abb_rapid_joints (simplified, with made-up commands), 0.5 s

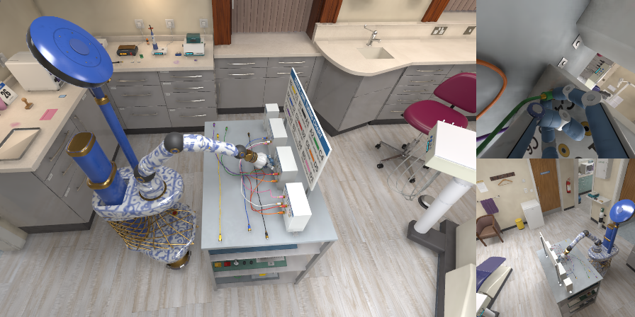R joints 15 35 22 87 -34 9 21, 769 22 951, 79 8 -61, 60 9 79, 20, tips 0 28 101, 10 -3 141, -10 -11 139. Torso joints 410. Base. Camera 496 -793 1968, 6 65 -75, 100 -7 2
MoveAbsJ [14.9,34.6,21.7,87.0,-34.0,9.2,21.1], v10, fine, tool0;
g_MoveTo 19.7;
Set_thumb [0.0,28.0,101.1];
Set_index [10.0,-2.9,141.2];
Set_middle [-10.0,-11.3,139.0];
Set_torso [410.4];
Set_base [0.0,0.0,0.0];

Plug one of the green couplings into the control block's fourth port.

MoveAbsJ [13.8,32.3,19.4,90.8,-33.9,6.5,22.5], v40, fine, tool0;
g_MoveTo 17.0;
Set_thumb [0.0,28.0,101.8];
Set_index [-10.8,-3.5,130.3];
Set_middle [11.3,-2.5,130.3];
Set_base [0.1,0.0,0.0];
